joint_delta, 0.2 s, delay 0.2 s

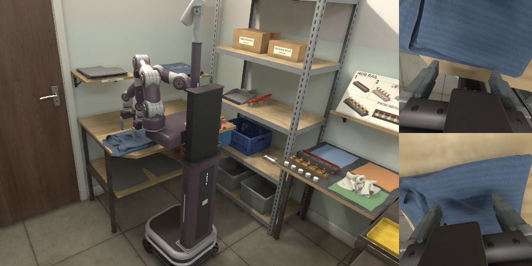R joints -34 61 3 74 0 42 36, 478 92 886, -1 0 -100, -4 -100 0, 94. L joints -17 17 41 121 57 0 -42, 289 115 884, 0 -1 -100, -5 -100 1, 94. Torso joints 749. Base. Camera -1134 1077 1744, 62 -66 -43, -71 -71 6

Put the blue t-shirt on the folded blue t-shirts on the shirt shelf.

R498503499496499503502500 L504498504497498501498500 B492426515
